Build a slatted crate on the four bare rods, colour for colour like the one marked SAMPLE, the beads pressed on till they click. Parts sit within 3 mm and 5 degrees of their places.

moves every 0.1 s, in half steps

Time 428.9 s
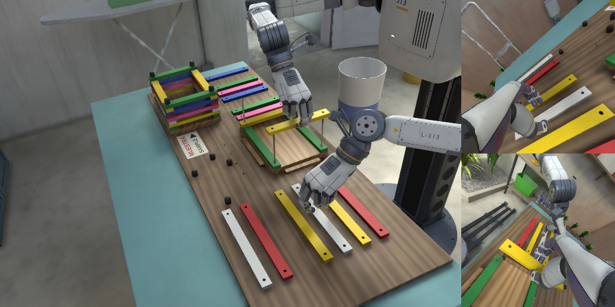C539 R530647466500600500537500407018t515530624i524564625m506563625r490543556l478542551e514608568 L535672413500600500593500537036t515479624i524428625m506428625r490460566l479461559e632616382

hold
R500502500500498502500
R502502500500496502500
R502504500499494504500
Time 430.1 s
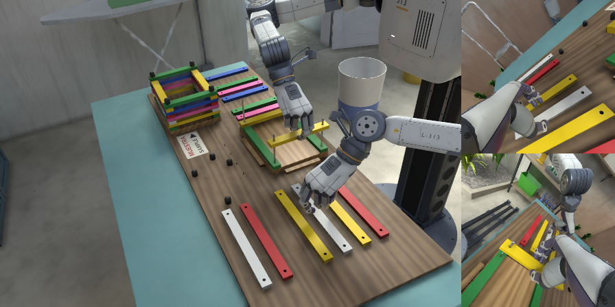C539 R530659465498600500541500409018t515530624i524564625m506563625r490543556l478542551e515614568 L535672412500600500593500537036t515479624i524428625m506428625r490460566l479461559e632616382

R500578500e509534504
R502564500e507524504
R500544500t501513496i499493498m500493497
R500526500t500505499i499498499m500497499
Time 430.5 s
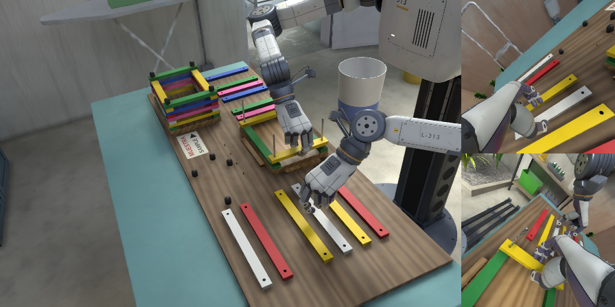C539 R531672465498600500541500409019t515530624i524564625m506563625r490543556l478542551e516620568 L535672413500600500593500537036t515479624i524428625m506428625r490460566l479461559e632616382

Rt500499500i500501500m500501500
Rt500497500i500503500m500503500
R500500502t500496500i501505500m500505500
Rt500494500i500507500m500508500r500498504l500498504
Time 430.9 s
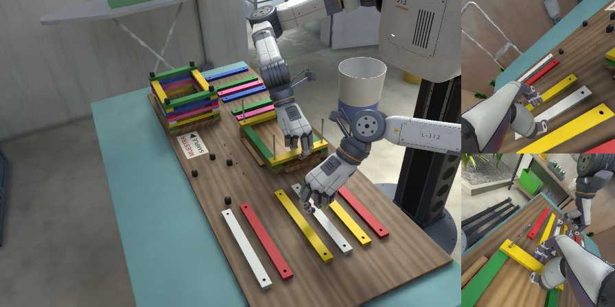C539 R530673465498600499541500409025t515526624i524567625m506566625r490543556l478542551e517620568 L535672413500600500593500537036t515479624i524428625m506428625r490460566l479461559e632616382

Rt500496500i500505500m500505500r500499503l500499503
Rr500498507l501498506
R500490502t500504500i500499500m500498500r500499507l501499506 L500506500
R499474506t500511499i499496500m500495499r500499504l501499504 L500516500
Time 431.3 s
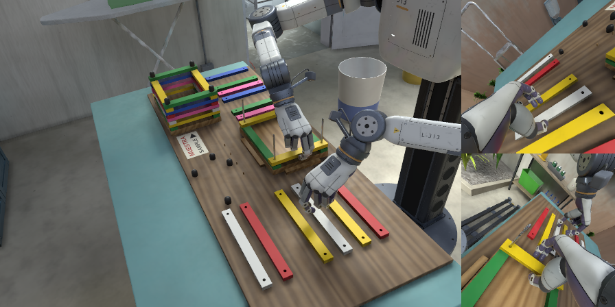C539 R530673466498600500541500409033t515523624i524571625m506571625r490541563l479539557e517620568 L535672412500600500593500537036t515479624i524428625m506428625r490460566l479461559e632616382

R492462525t500502500i500500501m501500500r500500503l500500503 L500530498
R480464557t500508498i499496499m500496499r500500499l500500499 L500538498
R467476589500502500500t500495501i500500501m500501501r500500502l500500501 L502540499
R463488606 L502532500500500500500
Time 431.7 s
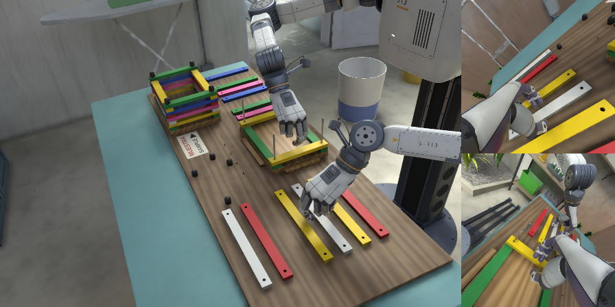C539 R527666475498600499540500409022t515530623i523568625m506567624r490541565l479539559e517617578 L535679412500600500593500537036t515479624i524428625m506428625r490460566l479461559e632619383

R461498614e525482605 L502524500t500489500i500510500m500505500
R459500613500500498500e532482603 L498512500
R460502612i500500499e536482594 L500504502t500494500i500504500m500505500
R460502612e542484589 Lt500501500i499500500m501505500
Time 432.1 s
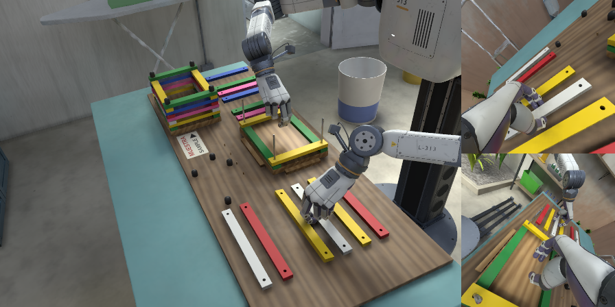C539 R520666495498600499540500408029t515525624i523569626m506569625r490541566l479539560e523614599 L535681412499600499593501537023t515471624i524435626m506432625r490460566l479461559e632620383

R460504612500502498500e544478585 Lt500502500m501505500
R459502613 Lt500496499i500503499m500501499
R459502613 L500494502t501486496i500506498m500502498r500500498l500499498
R460500611502500499500 L500478506t502479493i499509497m499505497r500500497l501500497
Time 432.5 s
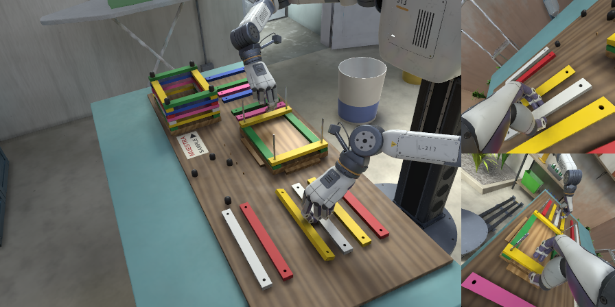C539 R512666518499600498539499408029t515525624i523569625m506569625r490541566l479539560e532610615 L536681412500600500593501537022t515472624i524435625m506436625r490460566l479461559e632620383

R459502613 L500458523t502480494i499509498m500507498l501499497
R460502612 L500444548t502482494m500508497r500500497l501499497
R459502613 L502440575t503483495i499510497m500508497r500500497e464484505
R459500613500502500500 L503442594i498511497l500500498e450486512
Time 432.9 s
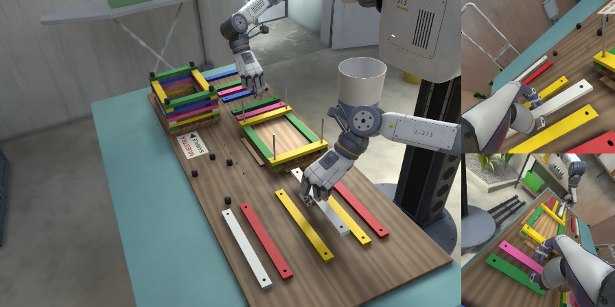C539 R503667543499600499539500408029t515525624i523569625m506569625r490541566l479539560e541606625 L536672421500600500593500538019t515469623i524435625m507435625r490460561l479460555e629618384

R459502613 L501446601r500500497l500500498e440492518
R459502613502502499500 L501446603e430494526
R460504610 L503448604r500499497l500499498e424492530
R462504604 L503448604e421490536
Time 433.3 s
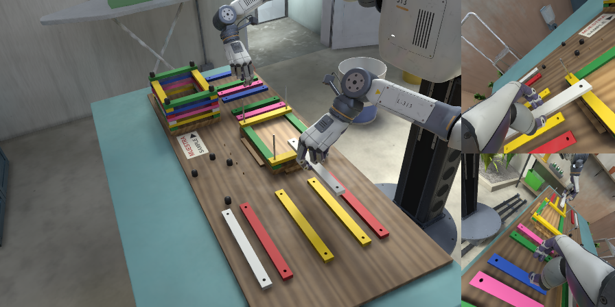C539 R495667563500600499538500407029t515525624i523569625m506569625r490541566l479539560e547602631 L536662438500600500593500538019t515469624i523436625m507435625r490460559l479460553e616616388

R470514585 L503448604e417488543
R482530553 L503448604r499499499l500499498e415486551
R492532523 L503448604e413484560
R497520505 L502452606e413482567
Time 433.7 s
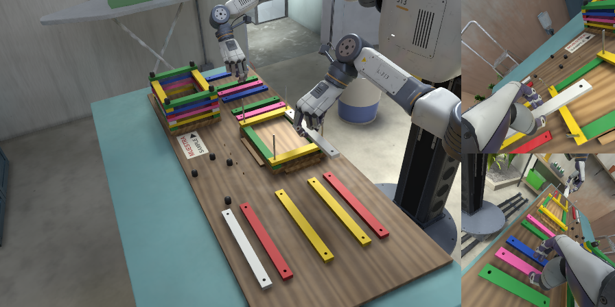C539 R490671577500600500538500407029t515525624i523569625m506569625r490541566l479539560e548602631 L537652459500600500593501538019t515469624i523436625m507435625r490459557l478459551e599614398

L502462606r500499499e415478576
L503476612e419460577
L503488612e425436578
L503494610e432422582
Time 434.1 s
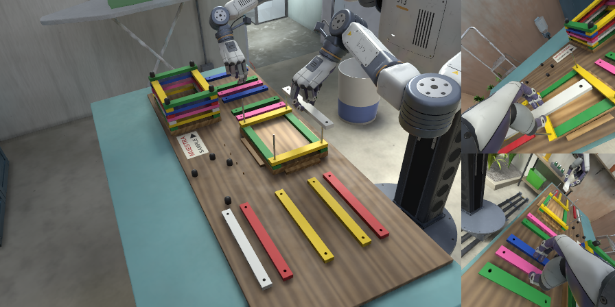C539 R490672577500600500538500407029t515525624i523569625m506569625r490541566l479539560e548602631 L537645484500600500593500537019t515469624i523436625m507435625r490458556l478458551e582606413

L503502587e449446572
Re501502502 L502514558e471482550
L503520530
hold
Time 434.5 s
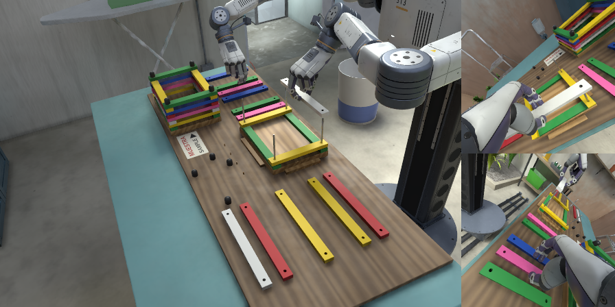C539 R490672578500600500538500407029t515525624i523569625m506569625r490541566l479539560e548602631 L537646496500600499593500538019t515469624i523436625m507435625r490458556l478458551e575600424

L502506500
hold
hold
L500502498504498501500
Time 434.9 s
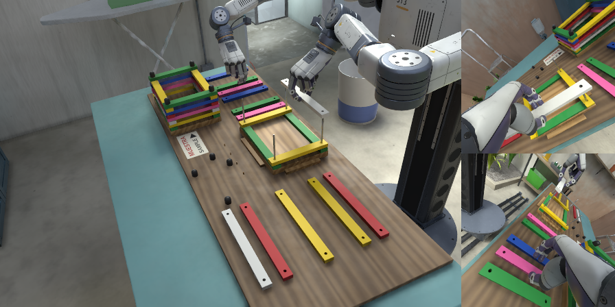C539 R490672577500600500538500407029t515525624i523569625m506569625r490541566l479539560e548602631 L538647497500600500593500538019t515469624i523436625m507435625r490458556l478458551e575600424

L501506496508498502500
L501514496
L500522498
L500536500
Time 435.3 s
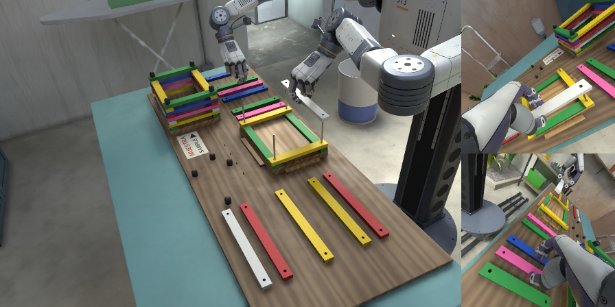C539 R490672577500600500538500407029t515525624i523569625m506569625r490541566l479539560e548602631 L538649496499600503592500538019t515469624i523436625m507435625r490458556l478458551e576603422

L500550500
L500570500
L500584500e505542503
L500576500e503532503
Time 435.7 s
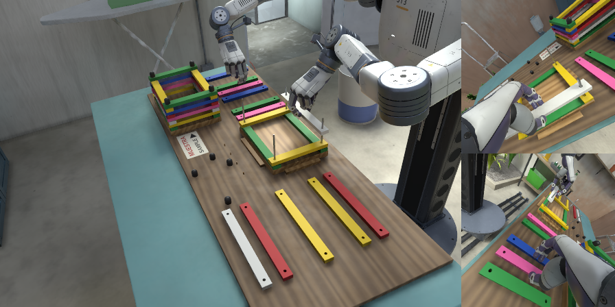C539 R490672577500600500538500407029t515525624i523569625m506569625r490541566l479539560e548602631 L538663496499600503592499538019t515469624i523436625m507435625r490458556l478458551e577610423

L502556500t502487496i499508497m499505498r500499500
L500530500t501496499i500503499m500502499
L500514500t500501500i500499500m500499500r500501500
Lt500503500i500497500m500497500r500501500
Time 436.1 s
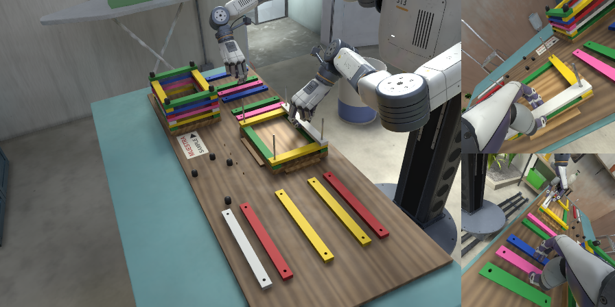C539 R490672577500600500538500407029t515525624i523569625m506569625r490541566l479539560e548602631 L538670496499600503592500538020t515470624i524435625m506435625r490457556l478458551e577613423

Lt500504500i500495500m500495500
Lt500507500i500492500m500493500r500501504l500502504
Li500495500m500496500l500501503
Lr500501507l501502506
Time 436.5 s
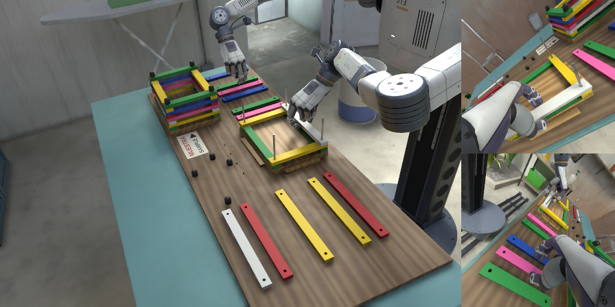C539 R490672577500600500538500407029t515525624i523569625m506569625r490541566l479539560e548602631 L538671496499600503592500538032t515476624i524429625m506429625r490459558l478459552e577613423

L500490500l500501503
L499474498r500500504l500500502
L492454483r500500502l500500502
L483438463r500500502
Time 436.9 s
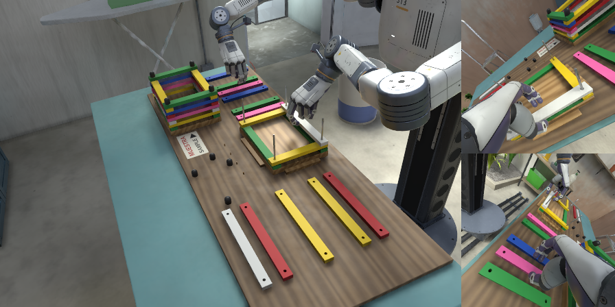C539 R490672577500600500538500407029t515525624i523569625m506569625r490541566l479539560e548602631 L537666496499600503592500538036t515478624i524428625m506428625r490459564l478460557e577611422

L472430439e522450452
L464432423l500500502
L458440413r500500501
L455448408498500500500
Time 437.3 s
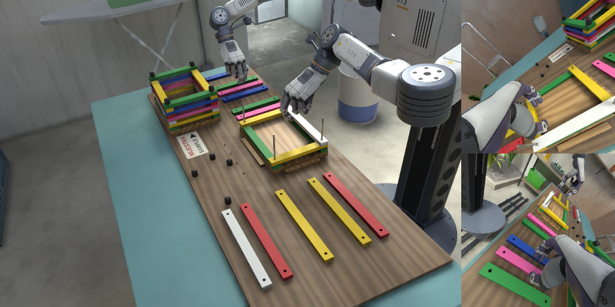C539 R490672577500600500538500407029t515525624i523569625m506569625r490541566l479539560e548602631 L531653482499600503592500538036t515478624i524428625m506428625r490460566l478461559e583602411

L452456403
L453466401l501500500e546476448
L452478397e545480454
L452488397
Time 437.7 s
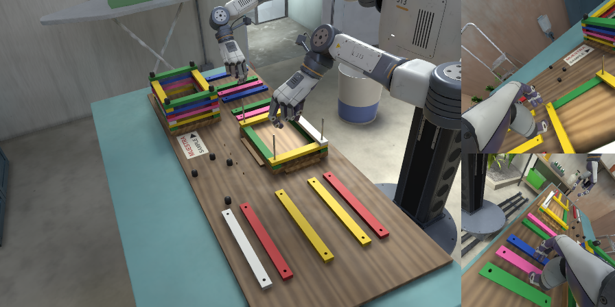C539 R490672577500600500538500407029t515525624i523569625m506569625r490541566l479539560e548602631 L523646465499600502592500538036t515478624i524428625m506428625r490460566l479461559e592597401

L450498397
L450502397498500500500
L450510397
L452518397e520506485
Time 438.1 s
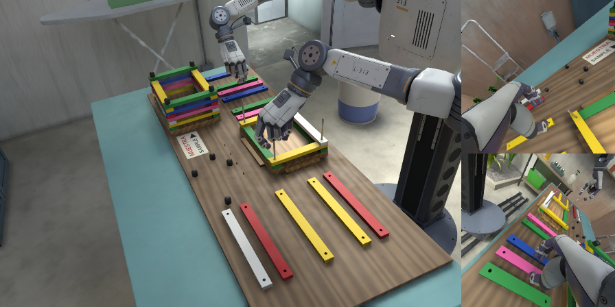C539 R490672577500600500538500407029t515525624i523569625m506569625r490541566l479539560e548602631 L511646441500600502592499538036t515478624i524428625m506428625r490460566l479461559e598598396

L453526400e517510488
Re500500500 L453534400e510514492
L454542404498500501500e500522500
L454548406e497524503
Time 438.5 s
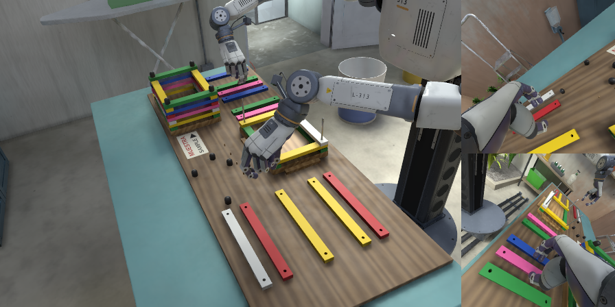C539 R490672577500600500538500407029t515525624i523569625m506569625r490541566l479539560e548602631 L502653421500600501592499538036t515478624i524428625m506428625r490460566l479461559e601601394

L455548408e492522508
L456550406
L456550411
L459554416
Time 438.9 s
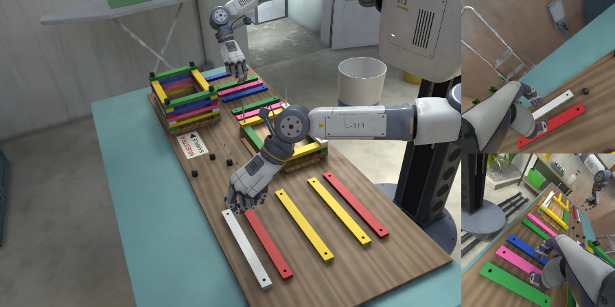C539 R490672577500600500538500407029t515525624i523569625m506569625r490541566l479539560e548602631 L494661405500600501593499538036t515478624i524428625m506428625r490460566l479461559e598606397

L468552438498502500500
L480548464
L491536487
hold
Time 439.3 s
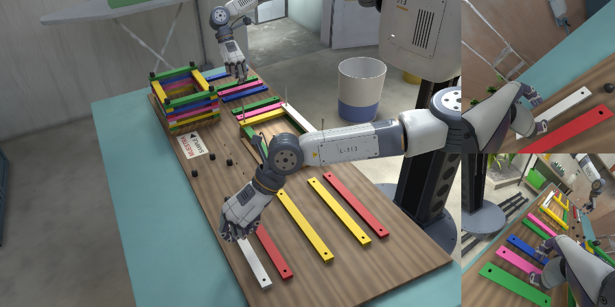C539 R490672577500600500538500407029t515525624i523569625m506569625r490541566l479539560e548602631 L489671394501600500593499537036t515478624i524428625m506428625r490460566l479461559e594611401

L500506500
hold
hold
L500510500
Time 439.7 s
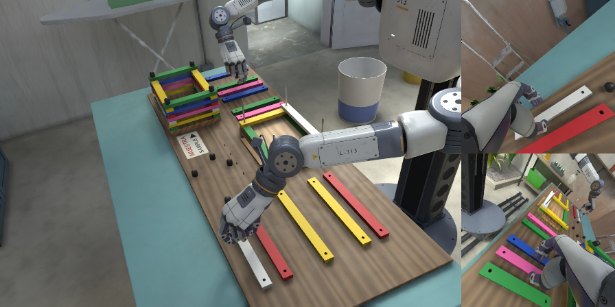C539 R490672577500600500538500407029t515525624i523569625m506569625r490541566l479539560e548602631 L489672394500600500593500537036t515478624i524428625m506428625r490460566l479461559e594611402

L500522500
L500536498
L500540498500498502500
L502538499
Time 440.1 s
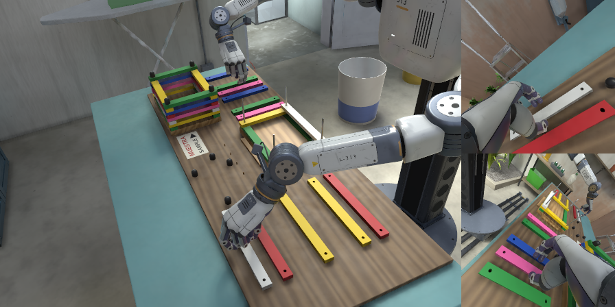C539 R490672577500600500538500407029t515525624i523569625m506569625r490541566l479539560e548602631 L489678393500600500593500538036t515478624i524428625m506428625r490460566l479461559e593614403

L500530500t500495500i500505500m500505500
L500516500t500499500i500501500m500500501
L500508502t500493499i500503499m500502499r500500499l500500499
Lt500497500i500504500m500504500l500501500
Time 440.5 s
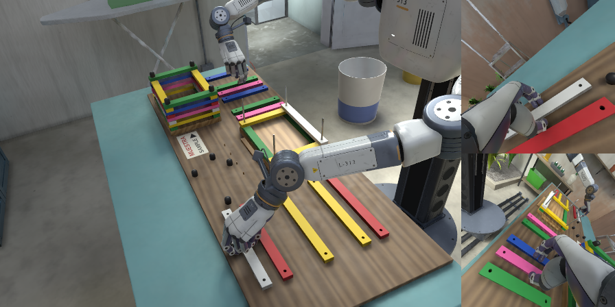C539 R490672577500600500538500407029t515525624i523569625m506569625r490541566l479539560e548602631 L489681393500600500592500538031t515476624i524430625m506430625r490460566l479461559e593616403

Li500504500
Lt500498501r500500501l500500501
L500500500t500497500i500504500m500504500
L499486504t500496500m500504500e501484494
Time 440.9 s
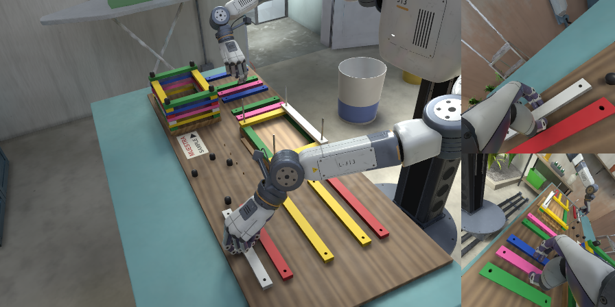C539 R490672577500600500538500407029t515525624i523569625m506569625r490541566l479539560e548602631 L489681394500600500592500538025t515474624i524434625m506434625r490460566l479461560e593616403

L501466511t501495500i500504500
L505444538i500501500m500501500r500500499
L512436569t501489497i499504499m500504498r500500497l500500498
L514436592t502482494i499507497m500508496
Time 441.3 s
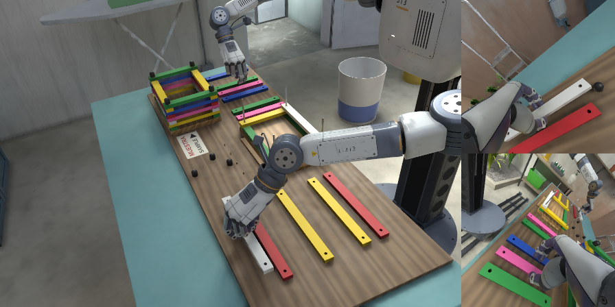C539 R490672577500600500538500407029t515525624i523569625m506569625r490541566l479539560e548602631 L490674398500600500592500538021t515472625i524436625m506436625r490460566l479461560e595611400

L516442599t502481494i499509497m499509496r500500497l501500497
L515444605t502481494i499511497m499510496r500500497
L516444607t501481494r500500497l501499497e486466507
L516446607i498510497r500500497
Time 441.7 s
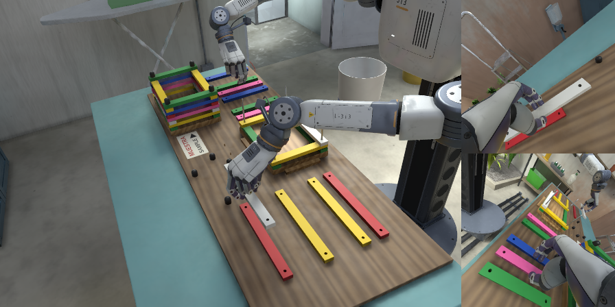C539 R490672577500600500538500407029t515525624i523569625m506569625r490541566l479539560e548602631 L493661421499600500592501538019t515471624i524437625m506437625r490460562l479460556e594606400

L518446610r500500497l500500498
L517452612l500500498
L517456612r500499497l500500498
L517466612e464480538
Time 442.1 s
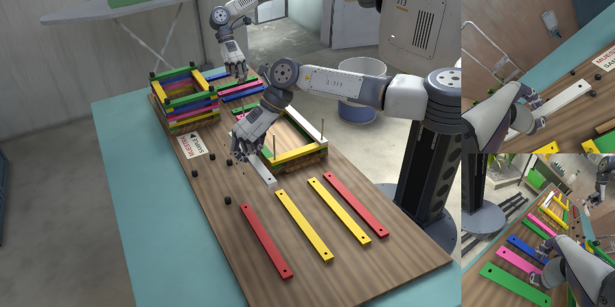C539 R490672577500600500538500407029t515525624i523569625m506569625r490541566l479539560e548602631 L497652442499600499592501538019t514471624i523437625m506437625r491460559l479460553e589601404

L518470616l500499498e460480546
L518478618r499499498e458484551
L518482618e460486554
L517486614
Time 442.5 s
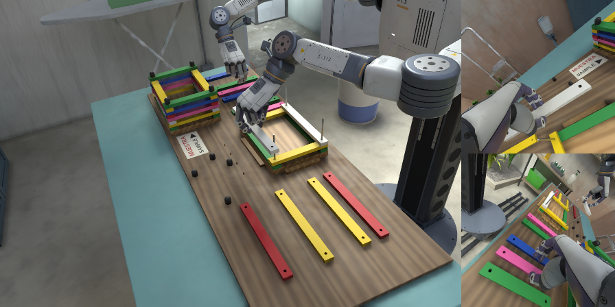C539 R490672577500600500538500407029t515525624i523569625m506569625r490541566l479539560e548602631 L500647466499600500592501538019t514471624i523437625m506437625r490458556l478459552e581597414

L517488605500502498500
L512500577
L507512547
L503516519
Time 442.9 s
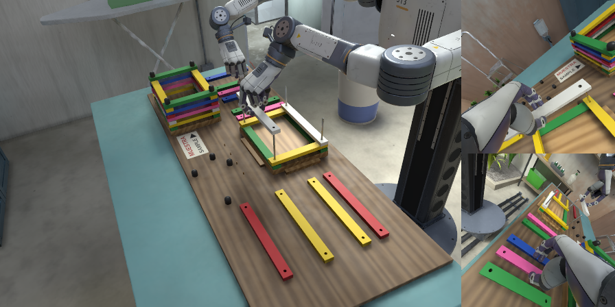C539 R490672578500600500538500407029t515525624i523569625m506569625r490541566l479539560e548602631 L503646482500600500593500538019t514471624i523437625m506437625r490458556l478459551e575598423

hold
hold
hold
L500502500502500500500
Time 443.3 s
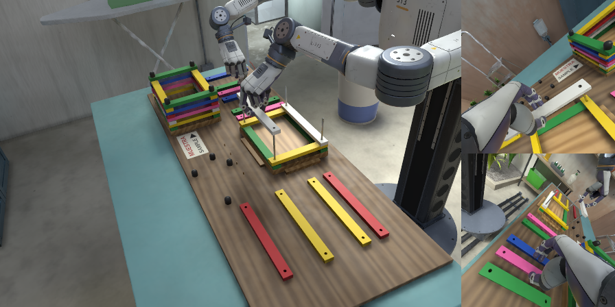C539 R490672577500600500538500407029t515525624i523569625m506569625r490541566l479539560e548602631 L503647483500600500593500537019t514471624i523437625m506437625r490458556l478459551e575598424

L498506500504500501500
L499514498
L499522498
L500536500
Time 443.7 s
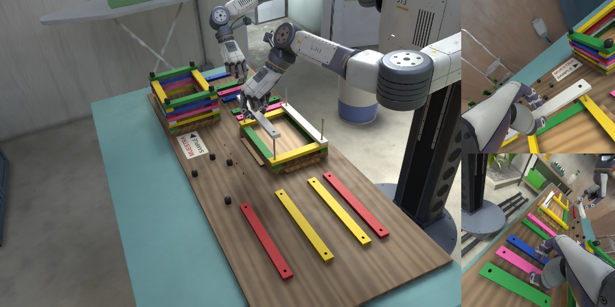C539 R490672577500600500538500407029t515525624i523569625m506569625r490541566l479539560e548602631 L502651482500600502593500537019t514471624i523437625m506437625r490458556l478459551e575600423

L500548502e502524500
L500570502e501534504
L500582500e503538503
L500578500e503540505
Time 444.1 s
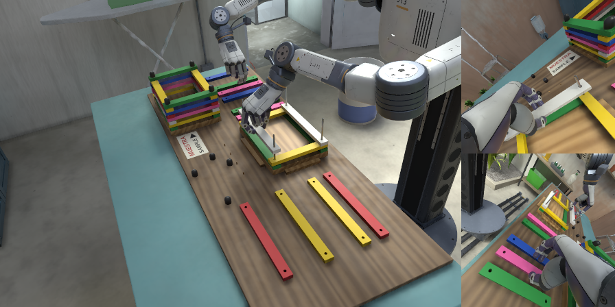C539 R490672577500600500538500407029t515525624i523569625m506569625r490541566l479539560e548602631 L502665483500600502593500537019t514471624i523437625m506437625r490458556l478459551e576606424

L500556500t501485496i499507498m500507498r500499500l500499500e503528503
L500532500t500495499i500502499m500502499l500499500
Lt500501500i500499500m500499500r500501500l500501500
L500502500t500503500i500497500m500497500r500501500l500501500
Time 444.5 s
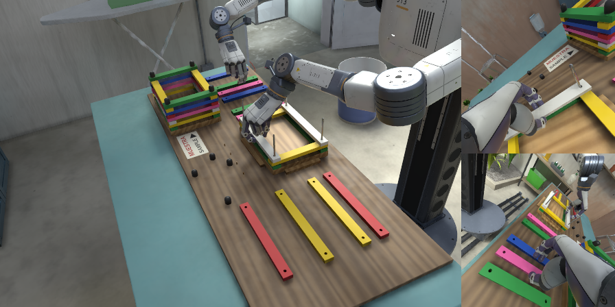C539 R490672577500600500538500407029t515525624i523569625m506569625r490541566l479539560e548602631 L502670483500600502593500537022t514472624i523436625m506436625r490458556l478459551e576610425

Lt500505500i500495500m500495500
Lt501507500i500492500m500492500r500501504l501502502
Lt501505500i500494500m500494500l501501505
Lt501502500i500497500m500497500r500501507
